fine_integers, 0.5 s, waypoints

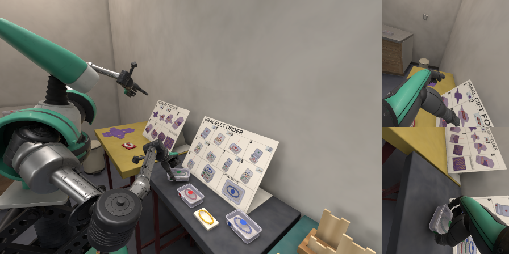R 485 -46 36, 40 -15 -90, 35 94 0, 42, tips 15 8 124, 15 85 126, 7 43 65, -10 41 58, -21 40 52. L 393 412 354, 71 41 -58, 50 -86 0, 96, tips 15 12 123, 21 -106 124, 4 -106 125, -13 -107 122, -28 -104 102. Base. Camera 294 -753 521, 34 88 -32, 94 -35 3
48530,-4617,3599,4848,26617,-1059,4163,1509,767,12446,1523,8511,12557,653,4348,6473,-952,4132,5755,-2129,4020,5224,39302,41226,35409,-25057,-6743,-12986,9600,1506,1198,12309,2109,-10568,12423,399,-10621,12529,-1253,-10687,12155,-2811,-10441,10220,0,0,0

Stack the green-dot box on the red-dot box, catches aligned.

51081,-10081,8241,11894,24626,-2598,2698,1700,2503,12323,1665,6664,12434,653,4448,6273,-1052,4232,5555,-2120,4073,5138,39266,41228,35423,-25054,-6746,-12994,9600,1506,1198,12309,2109,-10568,12423,399,-10621,12529,-1253,-10687,12155,-2812,-10441,10220,2,14,0
